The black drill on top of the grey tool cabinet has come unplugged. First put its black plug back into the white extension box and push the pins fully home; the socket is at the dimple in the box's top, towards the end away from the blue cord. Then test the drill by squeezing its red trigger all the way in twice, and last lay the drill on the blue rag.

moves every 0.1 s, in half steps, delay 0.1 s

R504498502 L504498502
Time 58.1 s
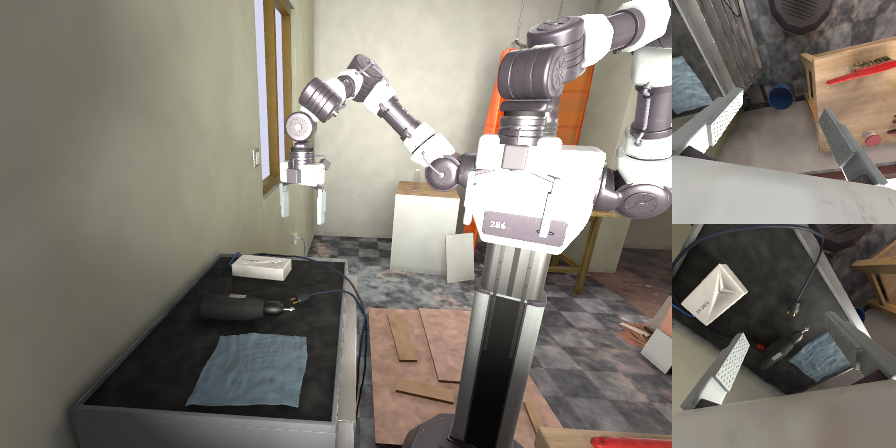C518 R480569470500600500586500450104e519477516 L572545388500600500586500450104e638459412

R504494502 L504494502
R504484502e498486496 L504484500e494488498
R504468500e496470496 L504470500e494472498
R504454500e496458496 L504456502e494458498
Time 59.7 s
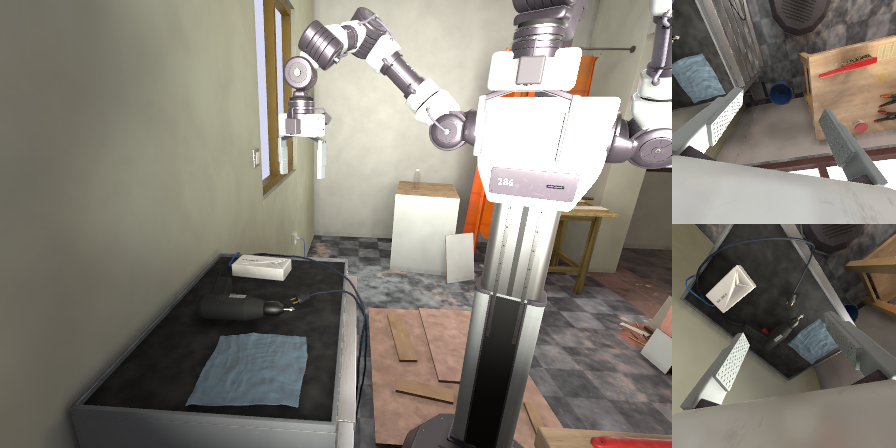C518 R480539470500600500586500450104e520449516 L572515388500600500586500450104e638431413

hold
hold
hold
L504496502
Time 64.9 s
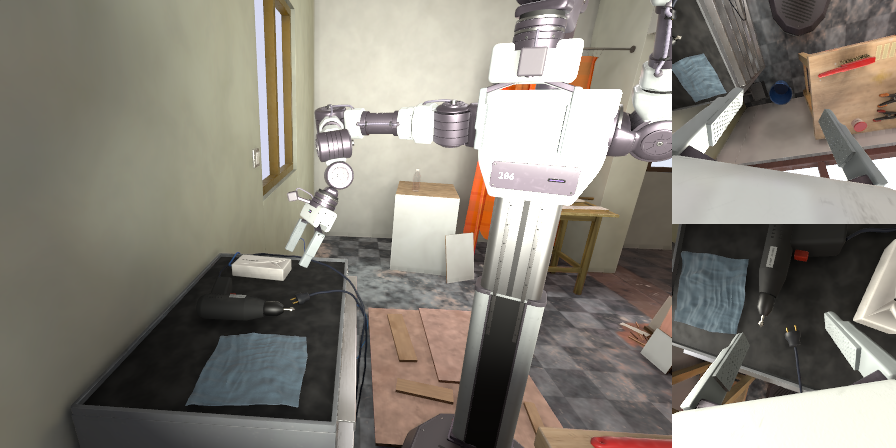C518 R477591457455586478458501591101e499509529 L572513388500600500586500450104e638428413

R517570507495498510460
R519578509495500512463
R517574509495500512500
R515558507495500510500
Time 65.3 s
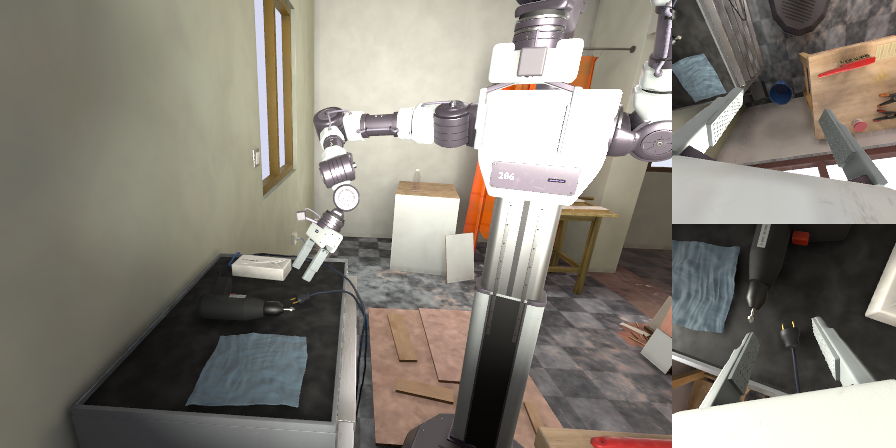C518 R480608458448582475458501591062e499513528 L572513388500600500586500450104e638428413

R511540507
R506518504
hold
R504498500
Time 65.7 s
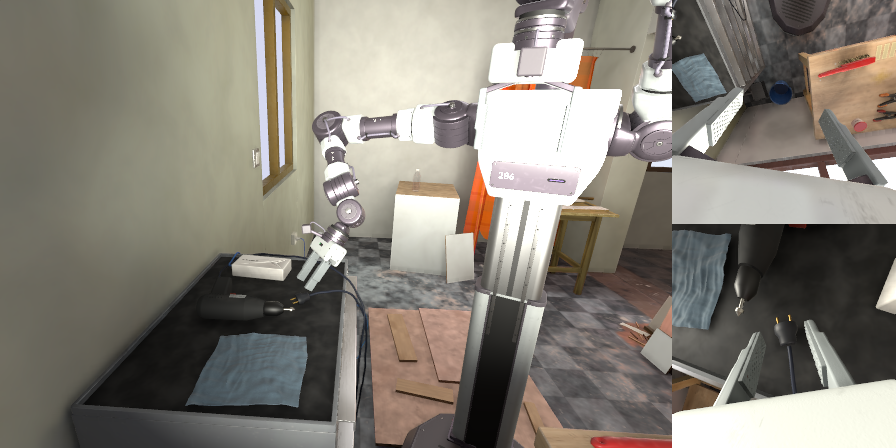C518 R480613459446580474458501591052e499515528 L572513388500600500586500450104e638428413

hold
hold
R502512500500500502500
R500528498
R500540498
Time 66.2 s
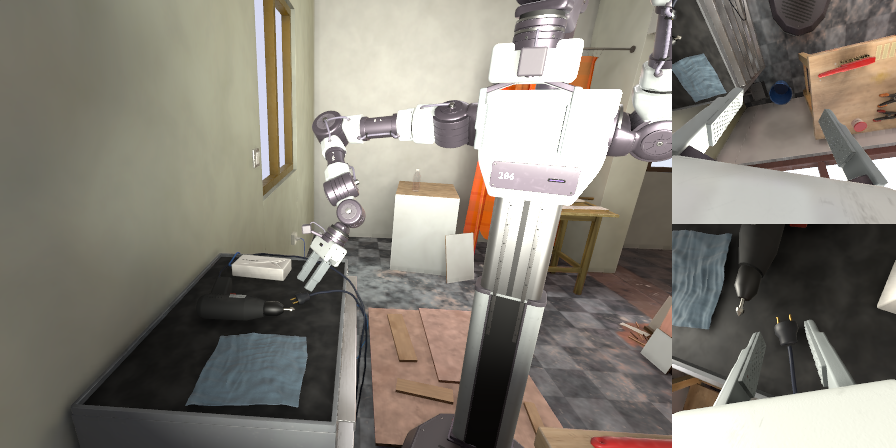C518 R480614459446580474458501591052e499515527 L572513388500600500586500450104e638428413

R498540498
R500540498
R500532498
R502520500
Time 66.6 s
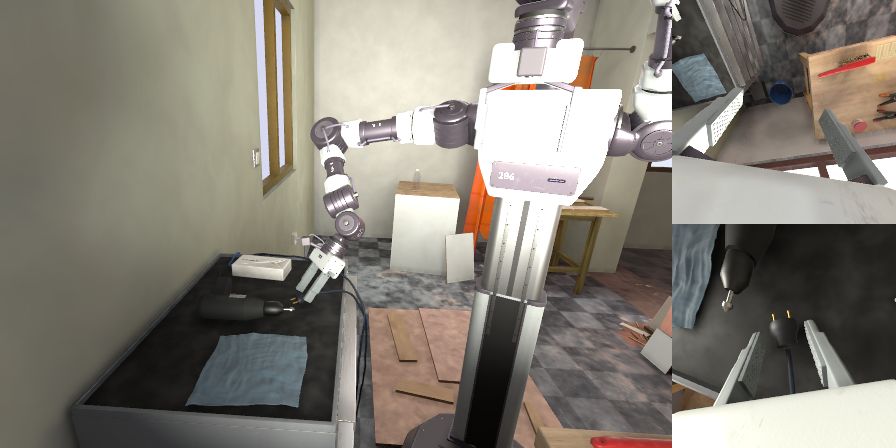C518 R480622459445580474458500591052e498520523 L572513388500600500586500450104e638428413

hold
hold
R504496502500500500460
R504498502500500500460
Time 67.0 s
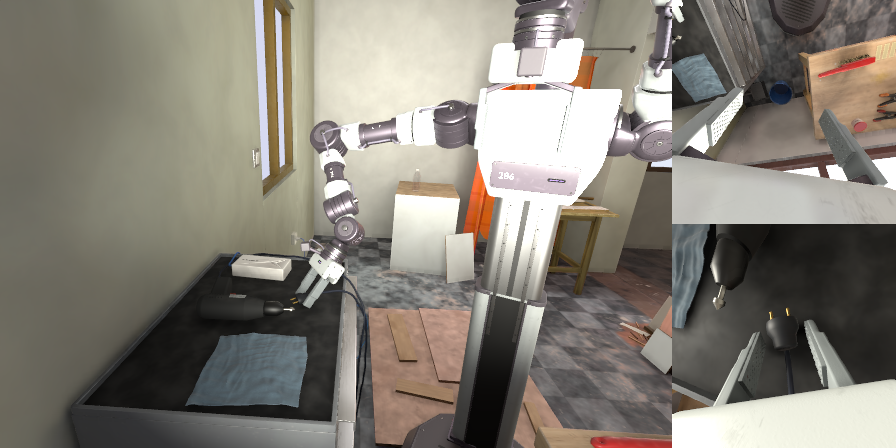C518 R479625458445580474458501591052e498522522 L572513388500600500586500450104e638428413

R502498500500500500460
R502498500500500500460
R502498500500500500461
hold
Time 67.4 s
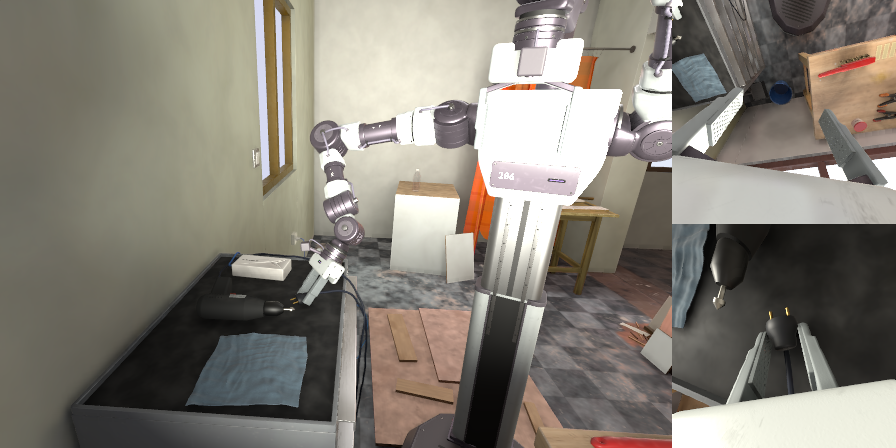C518 R479625458445580474458500591034e498522522 L572513388500600500586500450104e638428413

hold
hold
hold
hold
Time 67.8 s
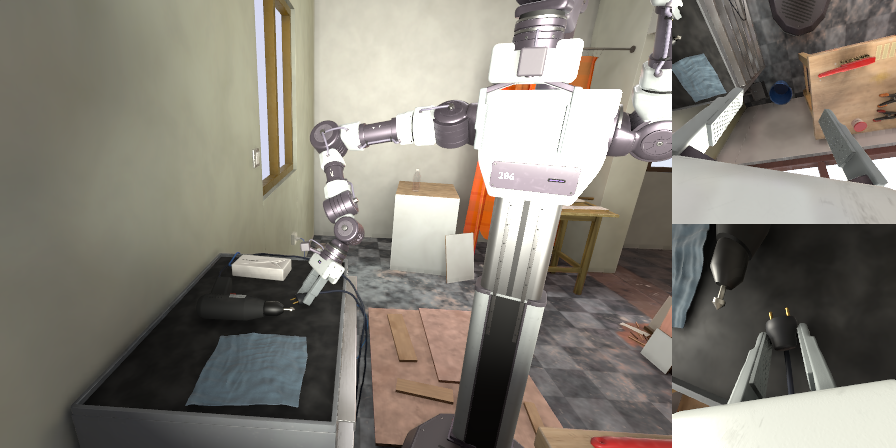C518 R479625458446580474458501591033e498522522 L572513388500600500586500450104e638428413

hold
hold
R502478506496504498500
R499456510493510492500
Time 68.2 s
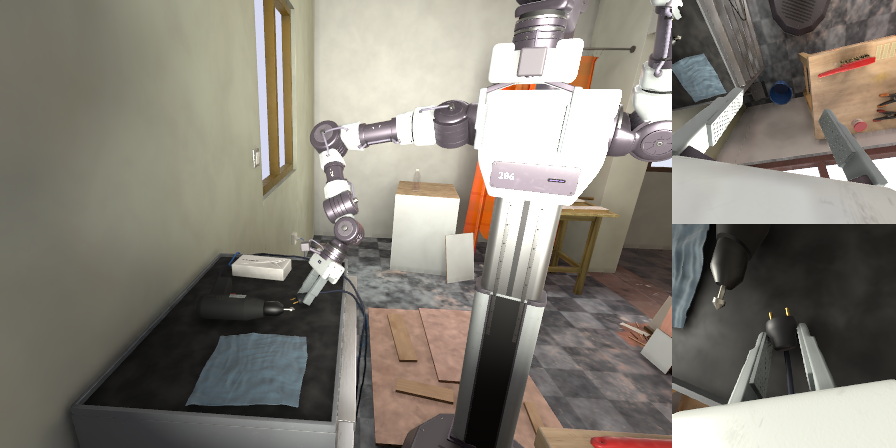C518 R479625458446580474458501591033e498521523 L572513388500600500586500450104e638428413

R495428516489516487500
R491410521487522481500
R486404531482532475500
R483412541478542468500
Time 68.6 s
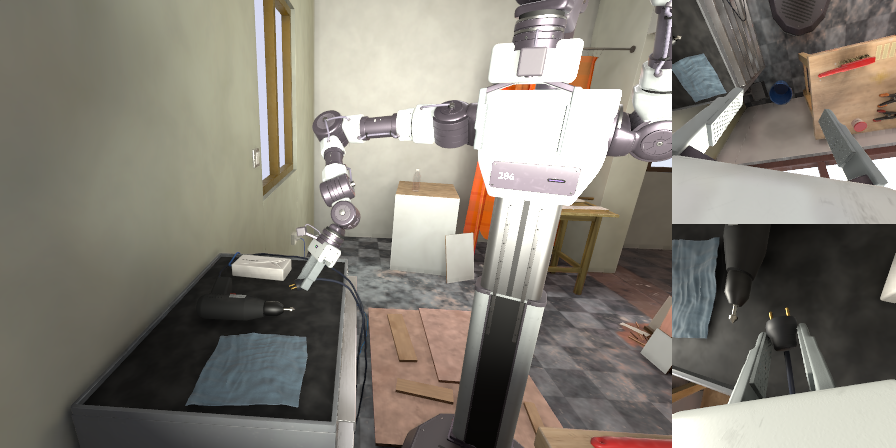C518 R478613461450582474467510594033e500513530 L572513388500600500586500450104e638428413

R479438546473550462500
R479464548471552458500e536470555
R477486546469552458500
R477494544469552460500
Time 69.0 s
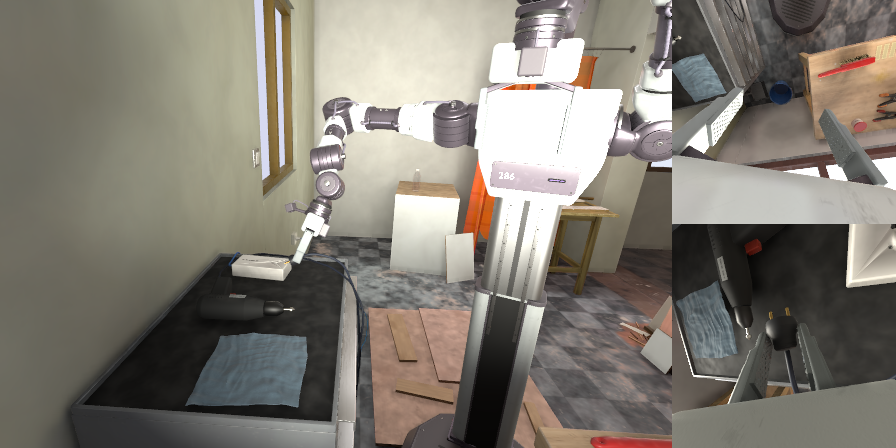C518 R474601469462589473503530595033e506503542 L572513388500600500586500450104e638428413

R479498544469550460500
R479496544469550460500
R477496544469550460500
R477494542471550460500
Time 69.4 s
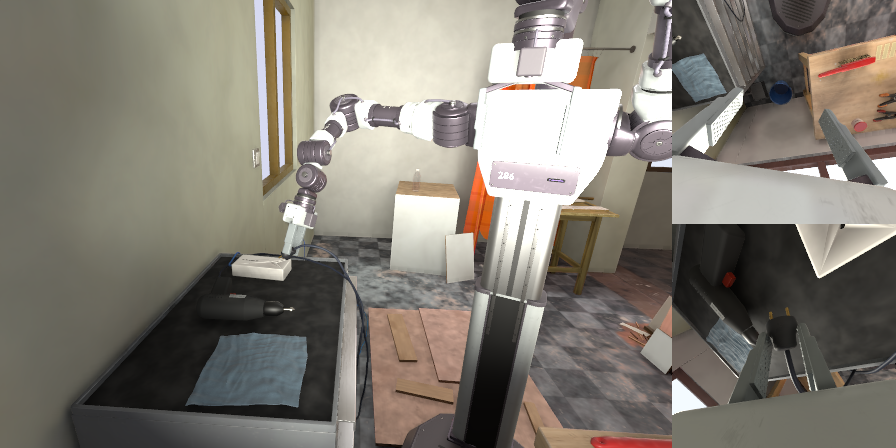C518 R469600478477591464545542578033e512500549 L572513388500600500586500450104e638428412

R477494540469550460500
R477494540469552460500e511512513
R475494542469552460500e509516509
R475494540469550460500e504518506
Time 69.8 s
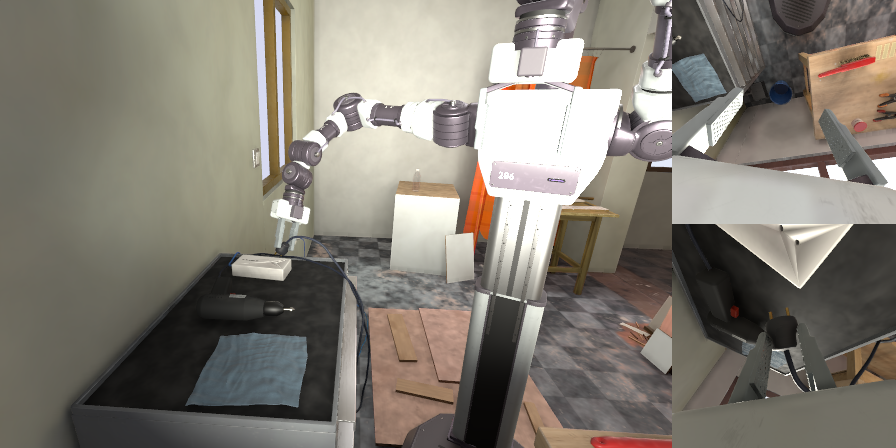C518 R464600486487587452579538547033e515500552 L572513388500600500586500450104e638428412

R475498542471548460500e500522504
R477500538471546462500e500530502
R478512534475542466500
R480524530478538472500
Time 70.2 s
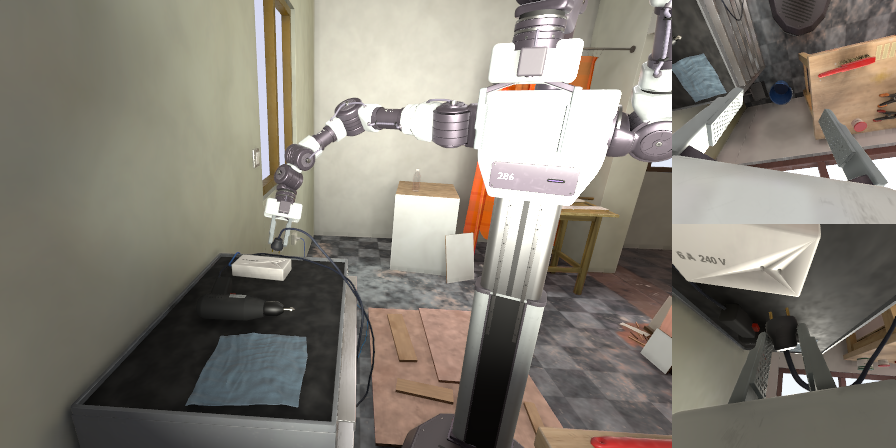C518 R458600494491579439598519511033e516505554 L572513388500600500586500450104e638428412

R484532523482530479500
R489530517487522485500
R497518510493512490500
hold
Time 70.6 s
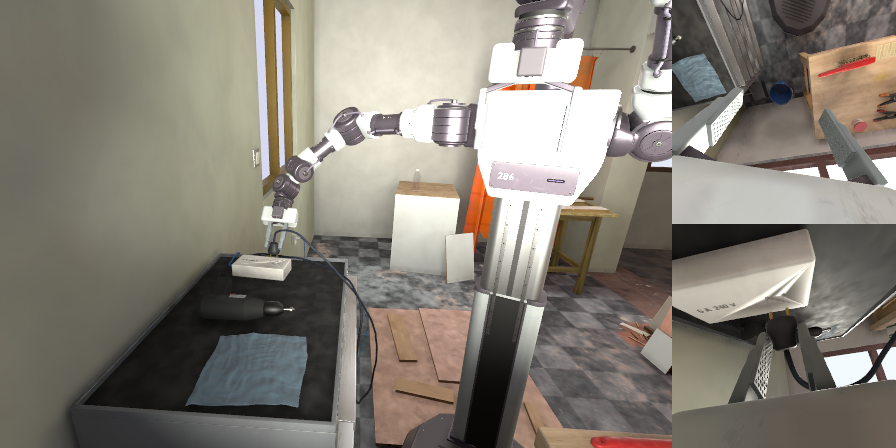C518 R454607499490571431599501487033e515513552 L572513388500600500586500450104e638428412

hold
R504496500
hold
hold
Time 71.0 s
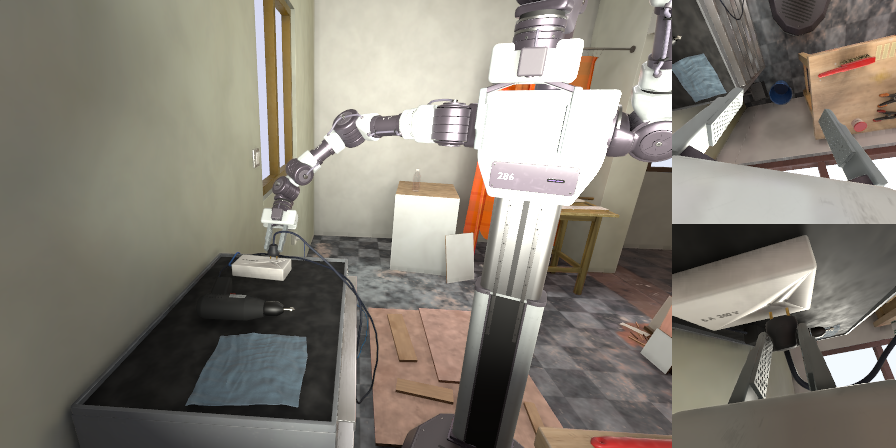C518 R454607499490571431599501486033e515513552 L572513388500600500586500450104e638428412

hold
hold
R504500500498502498500
R504504498496502496500
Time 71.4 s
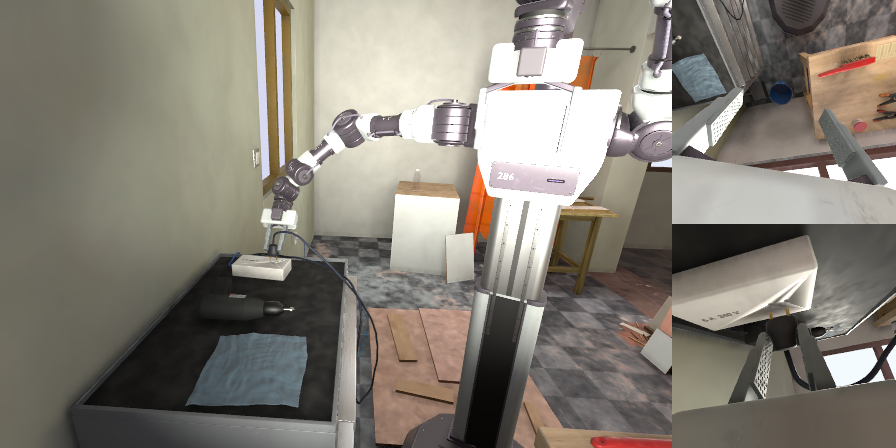C518 R453607499490571431599501486033e515513552 L572513388500600500586500450104e638428412

R502508500
R502508500498502500500e498520496
R500508502e504524500
R496508506500504502500e508536503
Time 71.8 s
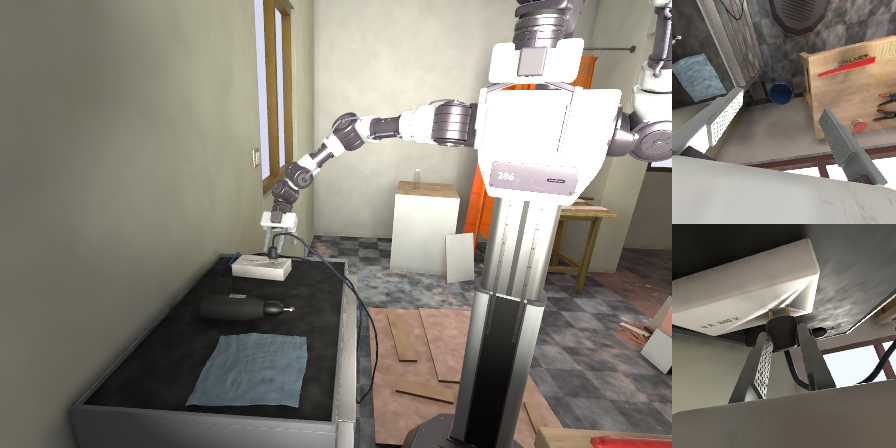C518 R453609499490570429599499485033e514516551 L572513388500600500586500450104e638428412

R500508506500502500500e514552501
R504510502e512558497
R506512502e505556490
R508516499e501554482
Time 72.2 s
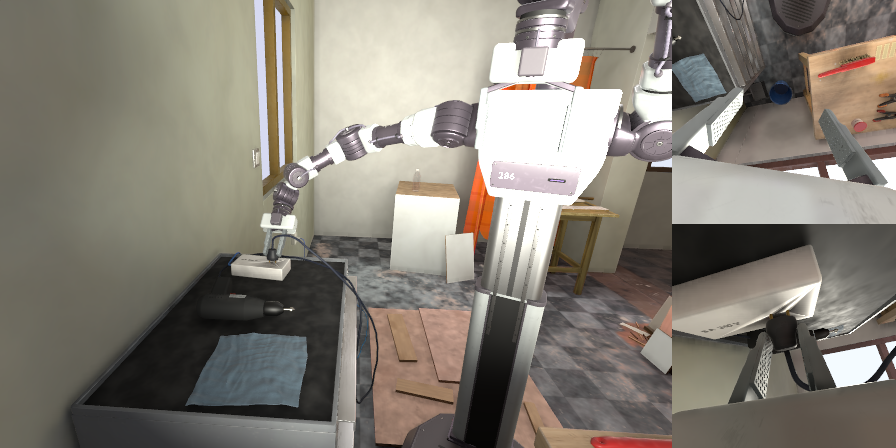C518 R453611500488569429599500484033e518527552 L572513388500600500586500450104e638428412

R506518500502500498500e496548478
R506520500e494540476
R506520502e492536477
R506524502e492534477
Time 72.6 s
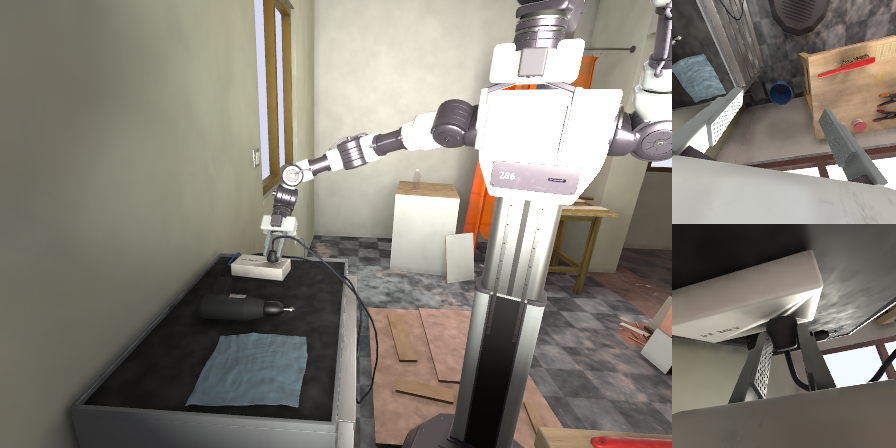C518 R453612499489569429599500484033e518533549 L572513388500600500586500450104e638428412

R506528502e492534475
R506532502e490532473
R506538502e490530471
R506540502e490528471
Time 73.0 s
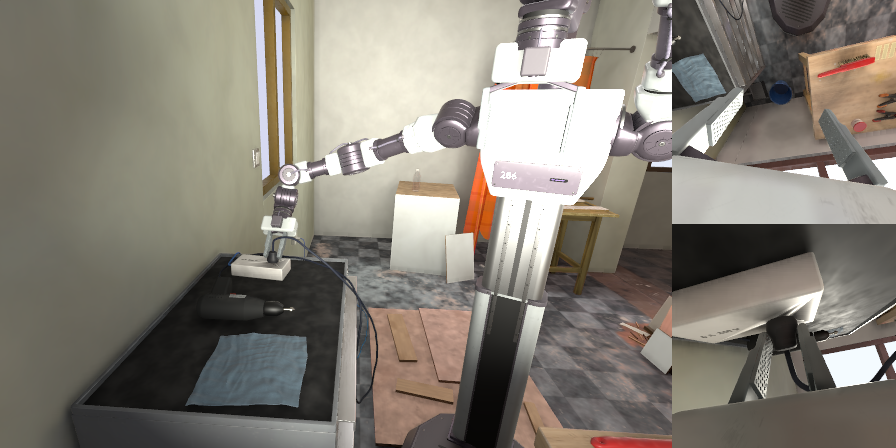C518 R453613499488569428599500484033e516538545 L573513388500600500586500450104e637428412

R506540502e486526469
R498502500500500500500e505498508
hold
R498502498
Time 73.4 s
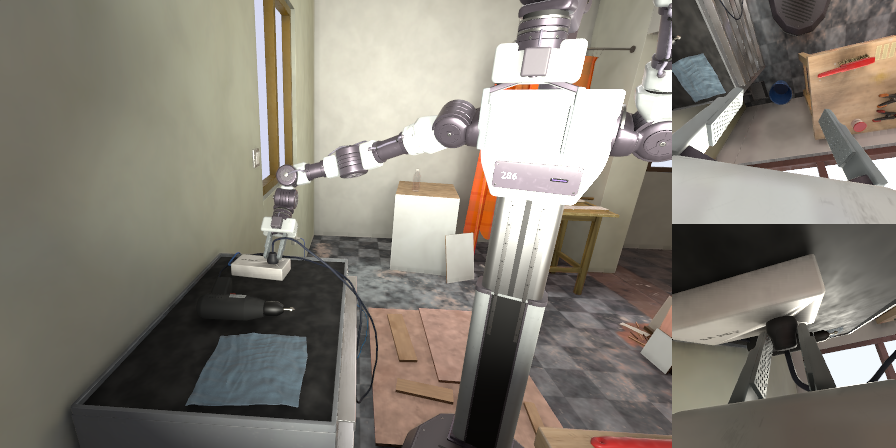C518 R453613499489568428599500484033e515540542 L572513388500600500586500450104e637428412

L504498502
hold
hold
R504496502
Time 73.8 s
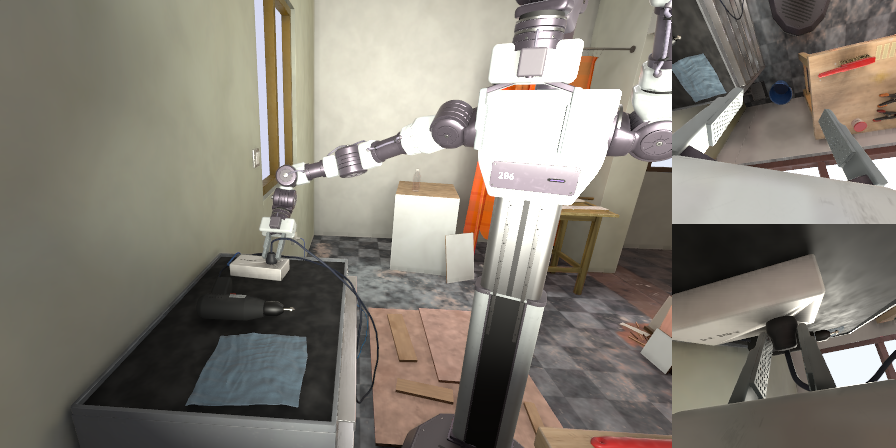C518 R452613499489568428599499484033e516540544 L572513388500600500586500450104e638428412

R504492502
L502498502
hold
hold
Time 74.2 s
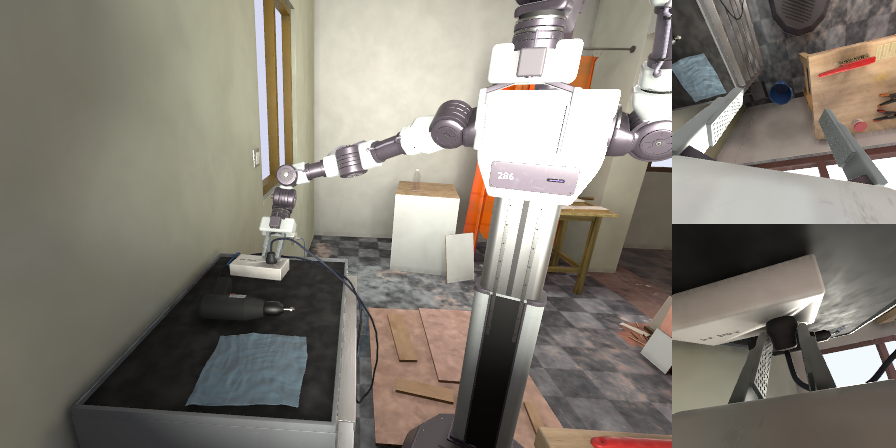C518 R452613499489569428599499484033e516540544 L571513388500600500586500450104e638428412

hold
hold
hold
hold
R504496500 L504500502
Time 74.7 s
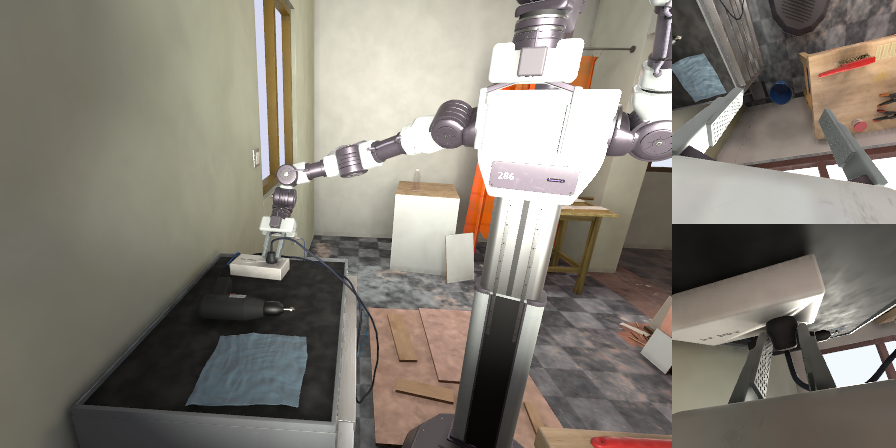C518 R452613499489569428599500484033e516540544 L572513388500600500586500450104e638428412

R506498500500500500519
R506498500
hold
hold
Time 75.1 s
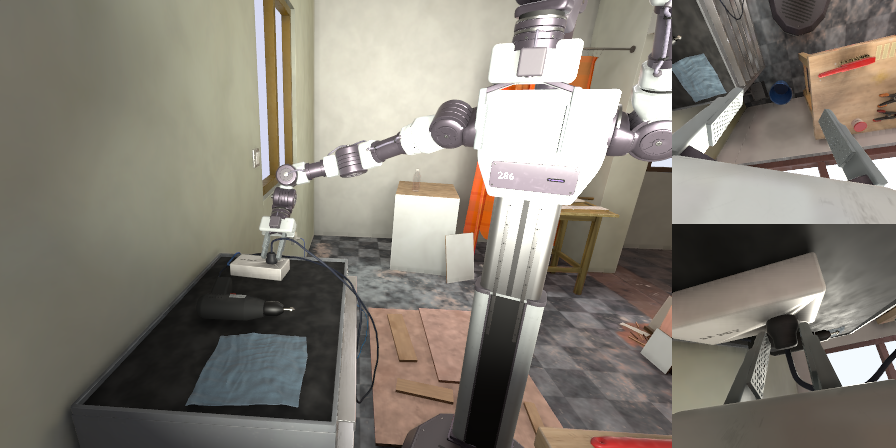C518 R452613499489569428599499484042e516539544 L572513388500600500586500450104e638428412

hold
hold
hold
hold
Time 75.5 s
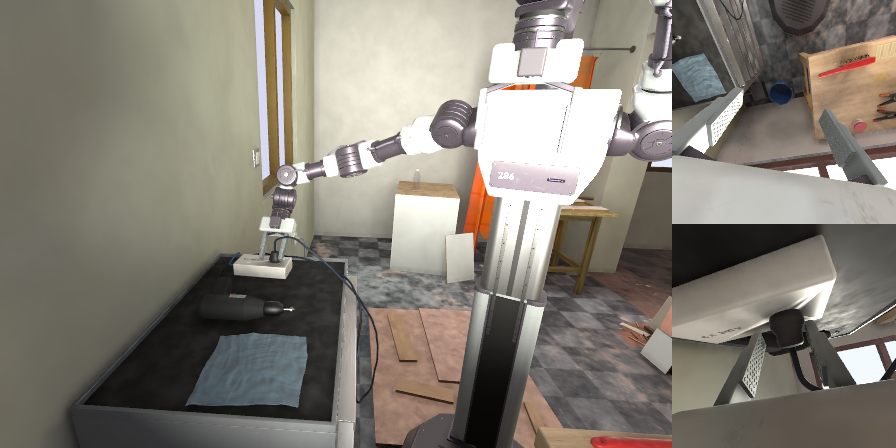C518 R452613499489569428599499484052e516539544 L572513388500600500586500450104e638428412

hold
hold
hold
R506496502
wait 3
R509484511
R510470525
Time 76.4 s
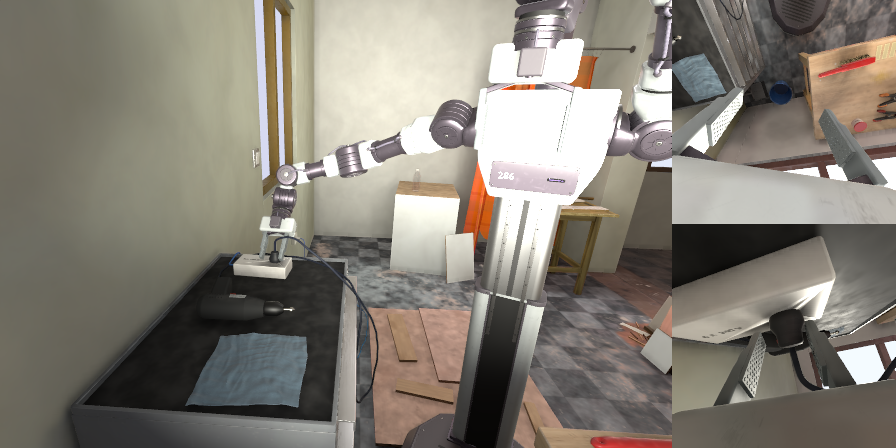C518 R452613499489569428599499484052e516539544 L572513388500600500586500450104e638428412

R513454537502498502500
R513440535502496504500e510460531
R511422513509490509500e517450541
R507412485517482515500e511440535
